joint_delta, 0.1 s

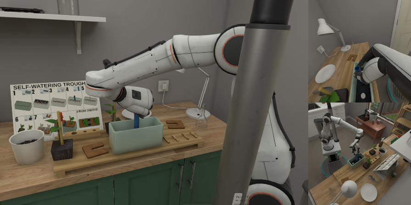R joints -62 13 102 -88 104 146, 510 336 237, 73 7 -68, 10 -100 0, 8, tips 21 46 176, 22 85 178, 10 64 89, -15 61 79, -31 59 72. Torso joints 527. Base. Camera -339 318 579, 93 -6 -35, -5 -100 5

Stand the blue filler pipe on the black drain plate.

R501497509506486519492t501518495i503484494m500499500r500500500l501500500 B500500500
